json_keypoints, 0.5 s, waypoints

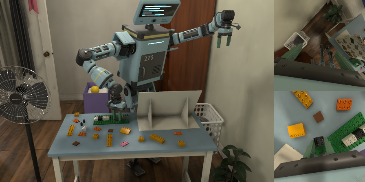R 266 -483 67, 1 0 -100, -89 -46 0, 31. L 527 284 513, 0 -1 -100, 0 -100 1, 110. Base. Camera 1430 -1240 828, -72 58 -38, 62 78 0
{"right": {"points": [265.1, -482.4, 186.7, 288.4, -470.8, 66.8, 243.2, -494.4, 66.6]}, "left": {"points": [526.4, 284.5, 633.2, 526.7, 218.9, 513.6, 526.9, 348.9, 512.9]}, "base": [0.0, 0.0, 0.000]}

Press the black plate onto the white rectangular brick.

{"right": {"points": [267.3, -484.3, 185.2, 276.7, -479.4, 65.3, 258.9, -488.8, 65.2]}, "left": {"points": [530.0, 281.5, 632.5, 529.9, 216.3, 512.6, 530.1, 346.3, 512.4]}, "base": [-11.1, 5.8, 0.016]}
